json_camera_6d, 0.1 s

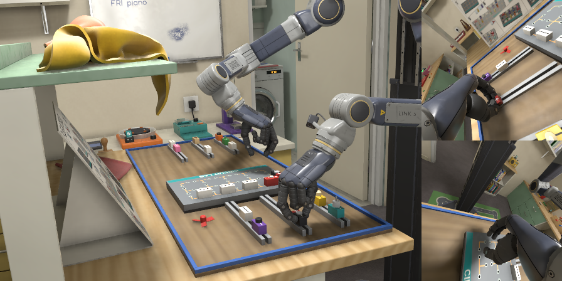R 134 30 1224, 7 97 24, 98 -3 -17, 25, tips 15 27 124, 23 67 125, 6 67 125, -10 40 62, -22 40 56. L 182 151 915, 6 97 24, 95 -14 29, 14, tips 15 -31 124, 24 -60 125, 6 -61 125, -10 -40 65, -21 -39 59. Base. Camera 424, -6 -97 -24
{"right": {"position": [0.134, 0.030, 1.224], "rotation": [0.161, -0.252, 0.954, 0.985, -0.025, -0.173], "gripper": 0.025, "thumb": [0.015, 0.027, 0.124], "index": [0.023, 0.067, 0.125], "middle": [0.006, 0.067, 0.125], "ring": [-0.010, 0.040, 0.062], "little": [-0.022, 0.040, 0.056]}, "left": {"position": [0.182, 0.151, 0.915], "rotation": [-0.312, -0.212, 0.926, 0.948, -0.135, 0.288], "gripper": 0.014, "thumb": [0.015, -0.031, 0.124], "index": [0.024, -0.060, 0.125], "middle": [0.006, -0.061, 0.125], "ring": [-0.010, -0.040, 0.065], "little": [-0.021, -0.039, 0.059]}, "base": [0.000, 0.000, 0.000]}

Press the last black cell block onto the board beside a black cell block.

{"right": {"position": [0.112, 0.020, 1.266], "rotation": [0.442, -0.248, 0.862, 0.895, 0.048, -0.444], "gripper": 0.025, "thumb": [0.016, 0.027, 0.124], "index": [0.023, 0.066, 0.125], "middle": [0.006, 0.067, 0.125], "ring": [-0.010, 0.040, 0.064], "little": [-0.022, 0.040, 0.058]}, "left": {"position": [0.181, 0.142, 0.914], "rotation": [-0.312, -0.212, 0.926, 0.948, -0.135, 0.289], "gripper": 0.000, "thumb": [0.017, -0.052, 0.116], "index": [0.022, -0.050, 0.122], "middle": [0.006, -0.052, 0.121], "ring": [-0.010, -0.040, 0.062], "little": [-0.020, -0.039, 0.056]}, "base": [0.000, 0.000, 0.000]}
